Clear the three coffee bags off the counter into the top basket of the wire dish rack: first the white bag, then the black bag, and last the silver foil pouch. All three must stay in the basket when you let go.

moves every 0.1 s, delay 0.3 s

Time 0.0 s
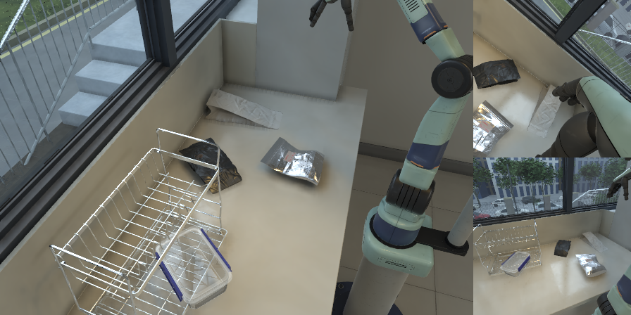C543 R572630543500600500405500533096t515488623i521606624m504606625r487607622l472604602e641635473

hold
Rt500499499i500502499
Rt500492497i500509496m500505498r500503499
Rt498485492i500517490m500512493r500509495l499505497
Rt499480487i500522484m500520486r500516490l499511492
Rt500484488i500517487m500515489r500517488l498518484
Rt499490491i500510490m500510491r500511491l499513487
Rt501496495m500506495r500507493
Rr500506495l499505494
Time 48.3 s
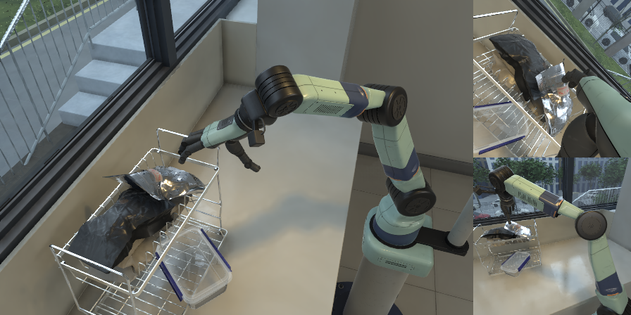C543 R487653409497600501402497517096t515464606i521630607m504631608r487631604l469624584e588644455

done
